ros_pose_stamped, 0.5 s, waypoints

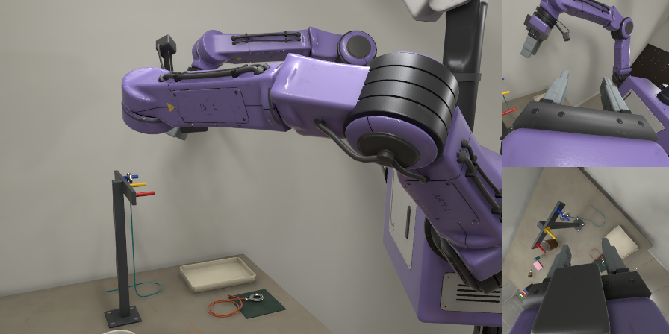R 605 -231 393, 38 21 -90, -10 -96 -26, 60. L 464 34 485, -28 -95 -12, -96 26 14, 60. Base. Camera 330 872 566, 9 -97 -22, -100 -9 1
right_pose: {position: {x: 0.6054, y: -0.2310, z: 0.3934}, orientation: {x: -0.972, y: 0.073, z: -0.187, w: 0.120}}
right_gripper: {position: 0.0600}
left_pose: {position: {x: 0.4643, y: 0.0336, z: 0.4845}, orientation: {x: 0.489, y: -0.565, z: 0.361, w: 0.558}}
left_gripper: {position: 0.0600}
base: {forward: 0.0000, left: 0.0000, turn_left: 0.000}

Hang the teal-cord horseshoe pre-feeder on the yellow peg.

right_pose: {position: {x: 0.6479, y: -0.1929, z: 0.3641}, orientation: {x: -0.971, y: -0.131, z: -0.190, w: 0.060}}
left_pose: {position: {x: 0.4806, y: -0.0139, z: 0.2960}, orientation: {x: 0.700, y: -0.464, z: 0.411, w: 0.355}}
